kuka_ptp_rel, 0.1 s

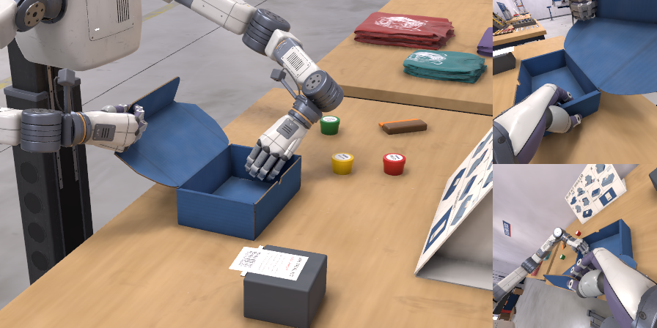R joints -23 65 13 115 141 -57 15, 372 -241 1014, -35 93 -8, 91 32 -24, 0, tips 16 39 125, 21 52 124, 3 50 126, -12 48 121, -26 48 109. L joints 63 15 -75 57 111 -78 -47, 515 -3 834, -49 -2 -87, -3 100 -1, 4, tips 16 -43 123, 21 -62 125, 4 -62 124, -12 -60 121, -27 -60 109. Torso joints 693. Base. Camera 1346 -1415 1571, -47 78 -41, 86 52 0

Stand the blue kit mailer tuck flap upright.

R: PTP_REL {A1 1.04, A2 0.66, A3 -0.35, A4 -0.05, A5 0.43, A6 0.15, A7 0.64}
L: PTP_REL {A1 0.05, A2 0.06, A3 0.01, A4 0.14, A5 0.01, A6 -0.01, A7 0.10}
L: GRIP(0.3)
